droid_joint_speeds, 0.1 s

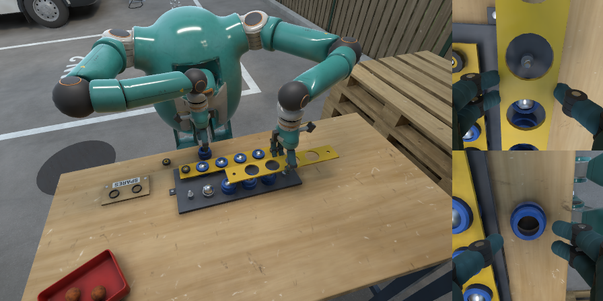R joints 98 39 -82 129 87 -81 -70, 281 -27 919, 0 -1 -100, -100 1 0, 49, tips 0 -34 145, 12 33 147, -12 33 146. L joints 82 60 -64 103 -92 92 61, 462 190 937, -2 1 -100, 100 1 -2, 52, tips 0 35 145, 12 -34 146, -12 -34 146. Torso joints 473. Base. Camera 924 -73 1493, -70 14 -70, 24 97 -5

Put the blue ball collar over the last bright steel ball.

[-0.16, -0.05, -0.15, -0.05, -0.25, 0.07, -0.01, 0.60, 0.000, 0.000, 0.000, 0.000, 0.000, 0.000, 0.000, 0.000, 0.000, 0.00, 0.00, 0.00, 0.00, 0.00, 0.00, 0.00, 0.71, 0.000, 0.000, 0.000, 0.000, 0.000, 0.000, 0.000, 0.000, 0.000, 0.000, 0.000, 0.000, 0.00]
